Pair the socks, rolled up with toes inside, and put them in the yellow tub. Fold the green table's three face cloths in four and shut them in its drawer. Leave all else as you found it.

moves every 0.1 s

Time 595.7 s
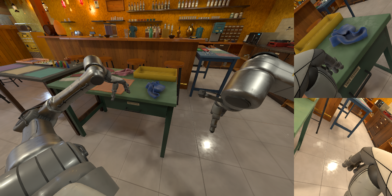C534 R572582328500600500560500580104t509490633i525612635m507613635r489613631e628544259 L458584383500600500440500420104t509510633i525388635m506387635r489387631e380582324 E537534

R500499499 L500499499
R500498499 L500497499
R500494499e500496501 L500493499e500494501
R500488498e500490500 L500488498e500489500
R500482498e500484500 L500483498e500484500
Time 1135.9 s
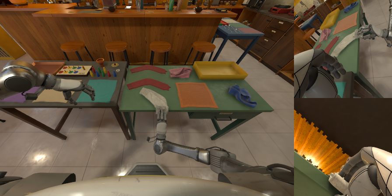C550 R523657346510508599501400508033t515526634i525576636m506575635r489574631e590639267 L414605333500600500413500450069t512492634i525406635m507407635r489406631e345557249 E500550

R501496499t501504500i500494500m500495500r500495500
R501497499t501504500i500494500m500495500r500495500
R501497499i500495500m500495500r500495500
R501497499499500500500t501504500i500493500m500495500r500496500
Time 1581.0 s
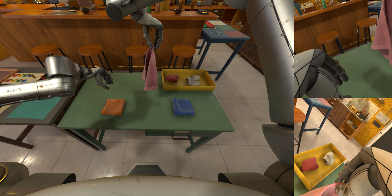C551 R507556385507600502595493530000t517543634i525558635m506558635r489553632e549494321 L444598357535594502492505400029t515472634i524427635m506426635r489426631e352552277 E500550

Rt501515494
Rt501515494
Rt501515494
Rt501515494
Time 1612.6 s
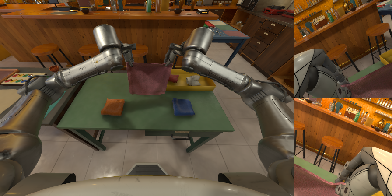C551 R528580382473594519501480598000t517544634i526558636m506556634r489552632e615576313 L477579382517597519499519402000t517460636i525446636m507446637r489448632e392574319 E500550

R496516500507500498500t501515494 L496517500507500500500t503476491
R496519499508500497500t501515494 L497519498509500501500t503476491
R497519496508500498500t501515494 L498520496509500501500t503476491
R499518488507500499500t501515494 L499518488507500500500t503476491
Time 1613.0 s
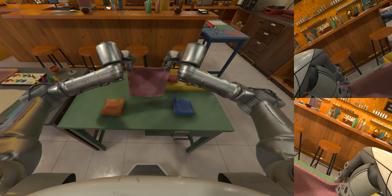C551 R527587383476593529500470595000t517544634i526558636m506556634r489552632e615583310 L475587382516594530499530405000t517460636i525446636m507446637r489448632e390582315 E500550

R500515480505500500500t501515494 L499515480505500500500t503476491
R500513474504500500500t501515494 L499513474504500500500t503476491e493514488
R500513472504500500500t501515494 L499513472504500500500t503476491e493513488
R500513474504500500500t501515494 L500513473503500500500t503476491
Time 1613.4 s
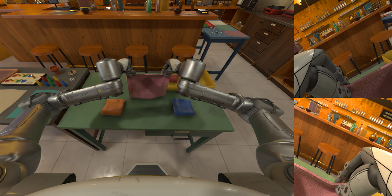C551 R527593374476590536500463593000t517544634i526558636m506556634r489552632e617591304 L475593374516592536500537407000t517460636i525446636m507446637r489448632e387588310 E500550

R500514476504500499500t501515494 L500514475503500500500t503476491
R500515477503500499500t501515494 L500514477503500500500t503476491
R500516477503500500500t501515494 L500516478503500500500t503476491
R501515478503500500500t501515494 L500516478504500500500t503476491
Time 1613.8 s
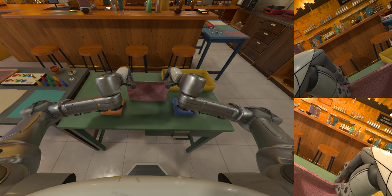C551 R527599365476588541500458591000t517544634i526558636m506556634r489552632e618598297 L475599364516590541500541409000t517460636i525446636m507446637r489448632e386596304 E500550

R500515478503500500500t501515494 L500515477504500500500t503476491
R500515478504500500500t501515494 L499515477503500500500t503476491e496513485
R500516477504499500500t501515494 L499515478503500501500t503476491
R500516477503499500500t501515494e504513480 L499515478503500501500t503476491
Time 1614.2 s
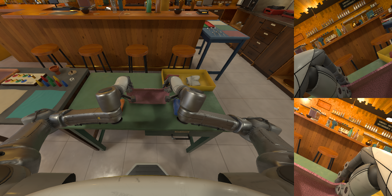C551 R527606356476586545500453588000t517544634i526558636m506556634r489552632e620606289 L475606356516588546500546411000t517460636i525446636m507446637r489448632e384602298 E500550

R500515477503500500500t501515494e503512482 L500516477503501500500t503476491
R500515478503500500500t501515494 L500515477503501500500t503476491
R500515477503500500500t501515494 L499514477503500500500t503476491
R500515477503500500500t501515494 L500515477503500500500t503476491
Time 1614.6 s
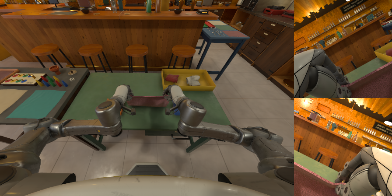C551 R527612347476584549500449586000t518544634i526558636m506556634r489552632e621612281 L475612347516585549499550413000t517460636i525446636m507446637r489448632e384609291 E500550

R500515477503500500500t501515494 L500515477503500500500t503476491e498513482
R500514477503500500500t501515494 L500515477503500500500t503476491e497511483
R500514477503500499500t501515495 L499514477503500500500t503476491
R501514477503500499500t501515495 L499514477503500500500t503476491
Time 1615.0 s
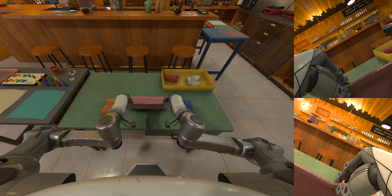C551 R527618338476581553500445584000t518544634i526558636m506557634r489552632e621618271 L475618338516583553500554416000t517460636i525446636m507446637r489448632e383615283 E500550

R501515477503500500500t501515494e505506475 L500514477503500500500t503476491
R501515477504500500500t501515494i497488496m500497499e505505475 L500514477504500500500t503476491
R500514477504500500500t501515494 L500514477504500500500t503476491
R500512479503499500500t501515494 L499512479503500500500t503476491
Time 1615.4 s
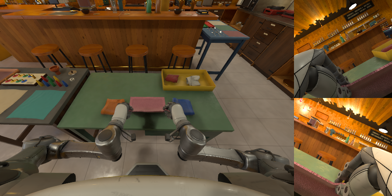C550 R527624329476579557500441581000t517544634i525558636m506557635r489552632e622621260 L475624329516580558500559419000t517460636i525446636m507446637r489448632e382620274 E500550

R500510483503500500500t501516494i497488495r500499500 L499510482503500500500t503476491e496504486
R501508487502500500500t502516494m500497498 L499508487t503476491
R501506491501500500500t502516494 L500506491501500500500t503476491
R501503495t501516494 L500503495t503476491
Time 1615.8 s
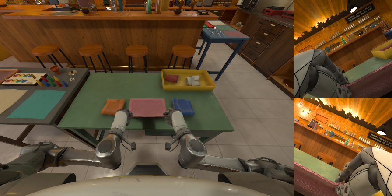C550 R527628324476577560500439579000t517544634i525558636m506557635r489551632e623622253 L475628324516578560500561421000t517460636i525446636m507446637r489448632e381622269 E500550

Rt501516494 Lt503476491
Rt501516494 L499499499t503476491
Rt501516494 Lt503476491
Rt501516494 L499498500t503476491
R500498504499500500500t501516494 L499498504499500500500t503476491
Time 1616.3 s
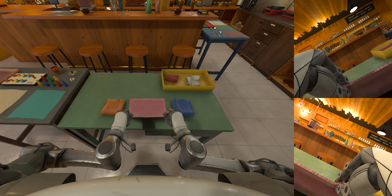C550 R527628323476577559500439579000t518544634i525558636m506557635r489551632e623622252 L475628323516578560500561421000t517460636i525446636m507446637r489448632e381622268 E500550

R500497509497501499500t501516494 L499498509498500500500t503476491
R499497515495502498500t501516494 L499497514495500501500t503476491
R499497518493502497500t501516494e492500527 L499497518493500501500t503476491
R499496521492502497500t501516494e491498532 L500496522492499501500t503476491
